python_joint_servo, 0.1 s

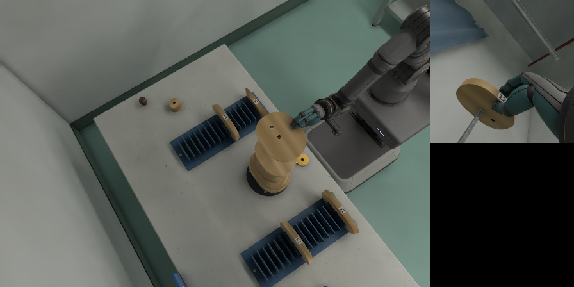R joints -1 13 -4 136 -2 -93 2, 534 -2 394, 100 0 -6, 6 0 100, 13, tips 12 27 104, 17 52 105, 3 53 105. Torso joints 484. Base. Camera 895 234 1302, -15 -33 -93, -84 54 -6
arm.servo_j([-0.014, 0.235, -0.069, 2.376, -0.035, -1.621, 0.042])
arm.gripper.move(0.013)
arm.move_thumb(0.012, 0.027, 0.104)
arm.move_index(0.017, 0.052, 0.105)
arm.move_middle(0.003, 0.053, 0.105)
torso.move(0.484)
base.move(0.000, 0.000, 0.000)

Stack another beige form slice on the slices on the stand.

arm.servo_j([-0.011, 0.316, -0.068, 2.351, -0.030, -1.735, 0.042])
arm.gripper.move(0.000)
arm.move_thumb(0.014, 0.043, 0.099)
arm.move_index(0.017, 0.040, 0.101)
arm.move_middle(0.004, 0.047, 0.103)
